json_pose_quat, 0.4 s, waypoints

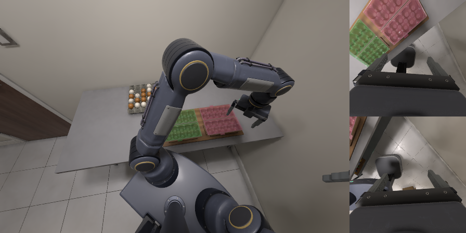R 326 -398 1155, 0 0 -100, 0 -100 0, 110. L 442 -56 1089, 0 0 -100, 0 -100 0, 110. Base. Head 35 58. Camera 29 38 1567, 43 30 -85, 57 -82 0
{"right": {"position": [0.326, -0.398, 1.155], "rotation": [0.001, -1.000, 0.000, 0.001], "gripper": 0.110}, "left": {"position": [0.442, -0.056, 1.089], "rotation": [0.001, -1.000, 0.000, 0.001], "gripper": 0.110}, "base": [0.000, 0.000, 0.000], "head": [0.611, 1.013]}

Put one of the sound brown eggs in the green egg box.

{"right": {"position": [0.326, -0.398, 1.156], "rotation": [0.001, -1.000, 0.000, 0.000]}, "left": {"position": [0.430, 0.100, 1.084], "rotation": [0.001, -0.995, -0.096, 0.002]}, "head": [0.610, 1.013]}
